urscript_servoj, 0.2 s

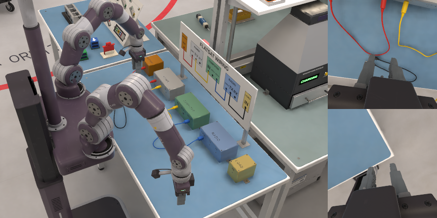R joints 57 20 20 106 0 33 -39, 259 -499 182, 1 -1 -100, -31 -95 0, 32. L joints 20 26 23 93 0 40 -18, 436 319 171, -3 -1 -100, 2 -100 1, 32. Torso joints 789. Base. Camera -168 -1197 1349, 34 66 -67, 90 -44 1
servoj([0.9901, 0.3406, 0.3483, 1.8574, 0.0010, 0.5800, -0.6744]) # right
rq_move(169) # right
servoj([0.3439, 0.4619, 0.3931, 1.6156, 0.0000, 0.7059, -0.3223]) # left
rq_move(169) # left
set_torso([0.789])
set_base([0.000, 0.000, 0.0000])

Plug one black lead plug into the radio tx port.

servoj([0.9991, 0.3547, 0.3463, 1.8437, 0.0045, 0.5846, -0.6860]) # right
servoj([0.3331, 0.4519, 0.3947, 1.6251, -0.0038, 0.7035, -0.3082]) # left
set_base([0.021, 0.041, 0.0000])
